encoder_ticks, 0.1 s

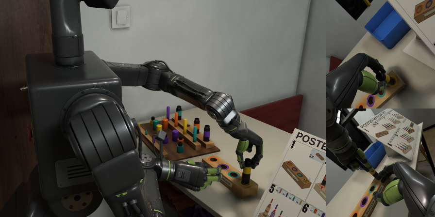R joints 18 0 -74 97 119 94 -21, 431 67 849, 88 39 -28, 41 -91 1, 32, tips 15 23 124, 23 70 126, 6 71 125, -10 40 66, -21 39 60. L joints 78 23 -91 97 42 -75 77, 536 29 865, 0 0 -100, -100 7 0, 17, tips 15 -31 124, 24 -62 126, 6 -63 125, -10 -43 56, -22 -42 51. Torso joints 392. Base. Camera -63 -747 1405, 35 87 -36, 93 -37 2
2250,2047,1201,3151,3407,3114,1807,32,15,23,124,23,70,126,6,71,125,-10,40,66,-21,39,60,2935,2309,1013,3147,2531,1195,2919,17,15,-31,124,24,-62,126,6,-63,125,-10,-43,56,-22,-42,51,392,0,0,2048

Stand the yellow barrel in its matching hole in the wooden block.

2250,2047,1201,3151,3407,3114,1807,32,15,23,124,23,70,126,6,71,126,-10,40,66,-21,39,60,2924,2308,1009,3141,2520,1203,2921,2,16,-43,121,23,-55,123,6,-60,124,-10,-43,56,-21,-41,52,392,0,0,2048
